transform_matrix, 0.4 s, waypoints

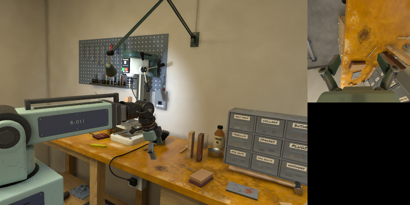R 607 -119 1018, 40 -8 -91, 87 35 35, 96. Base. Camera -119 -644 1372, 78 61 -14, 62 -79 5
matrix: -0.290 0.870 0.399 0.607 0.934 0.349 -0.082 -0.119 -0.211 0.348 -0.913 1.018; gripper: 0.096
base: 0.000 0.000 0.000

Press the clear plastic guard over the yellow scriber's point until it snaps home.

matrix: -0.290 0.870 0.399 0.607 0.933 0.349 -0.083 -0.119 -0.212 0.348 -0.913 1.019
base: -0.011 0.127 -0.027
